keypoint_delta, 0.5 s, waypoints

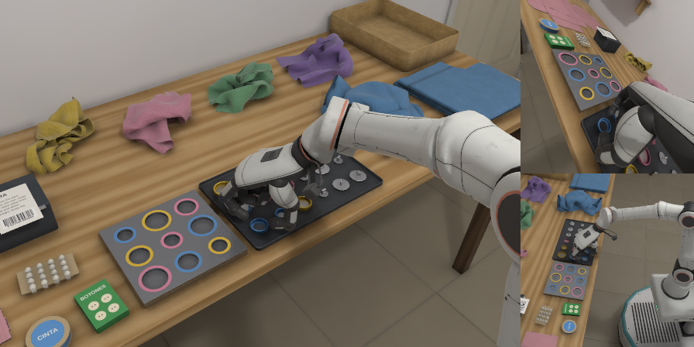R 10 731 698, 0 100 -1, -93 0 36, 25, tips 24 34 155, 24 99 156, 9 62 106, -14 57 94, -30 56 85. Camera 1529, 1 65 76, 100 -2 0

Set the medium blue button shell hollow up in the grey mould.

R499519499496499503504499500t501502500i499500500m500500500r500500500l501500500
